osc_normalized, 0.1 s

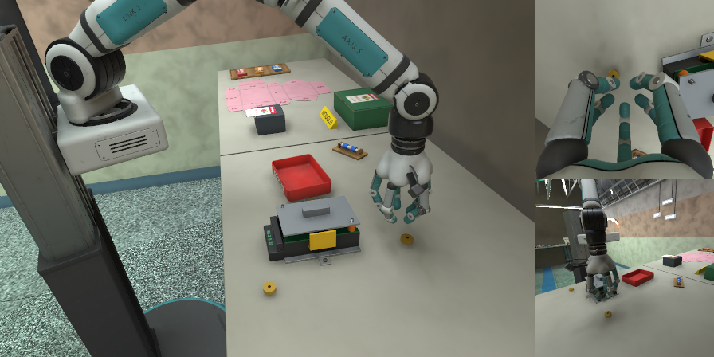R 549 -420 89, 1 0 -100, 0 100 0, 34, tips 0 -25 146, 24 -8 146, 14 20 147, -15 20 146, -24 -8 147. Base. Camera 63 -825 555, 36 77 -52, 88 -47 -9

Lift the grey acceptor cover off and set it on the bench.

[-0.048, 0.036, 0.026, -0.002, 0.005, -0.039, 0.57, 0.000, 0.000, 0.000, 0.000, 0.000, 0.000, 0.000, 0.000, 0.000, 0.000, 0.000, 0.000, 0.000, 0.000, 0.000, 0.000, 0.000, 0.000]
